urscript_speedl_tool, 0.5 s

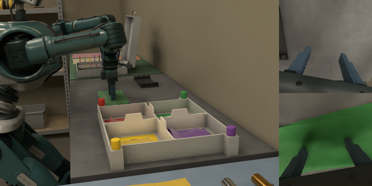R -138 387 1463, 0 100 1, 19 1 -98, 78. L -164 275 1724, -1 100 -1, -100 -1 -2, 60. Base. Camera 401, -1 25 97, 100 4 0

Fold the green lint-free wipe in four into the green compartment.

speedl(in_tool([0.001, 0.001, 0.007, 0.00, 0.00, 0.00]), a=5) # right
rq_move(85) # right
speedl(in_tool([0.000, 0.000, 0.000, 0.00, 0.00, 0.00]), a=5) # left
rq_move(117) # left
set_base([0.000, 0.000, 0.000])
